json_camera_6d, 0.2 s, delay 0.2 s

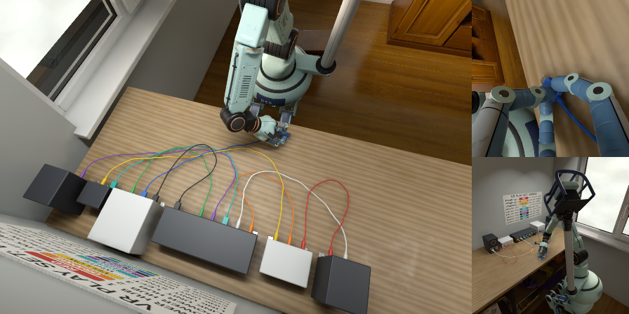R 187 -89 957, 78 16 61, -61 40 68, 5, tips 0 -3 139, 14 2 144, -14 1 144. Base. Camera 1649, -6 -41 -91
{"arm": {"position": [0.187, -0.089, 0.957], "rotation": [0.137, 0.901, -0.411, -0.614, 0.403, 0.679], "gripper": 0.005, "thumb": [0.000, -0.003, 0.139], "index": [0.014, 0.002, 0.144], "middle": [-0.014, 0.001, 0.144]}, "base": [0.000, 0.000, 0.000]}

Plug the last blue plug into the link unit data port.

{"arm": {"position": [0.186, -0.096, 0.941], "rotation": [0.137, 0.901, -0.411, -0.613, 0.403, 0.679], "gripper": 0.017, "thumb": [0.000, 0.006, 0.132], "index": [-0.018, -0.010, 0.119], "middle": [0.020, -0.011, 0.118]}, "base": [0.000, 0.000, 0.000]}
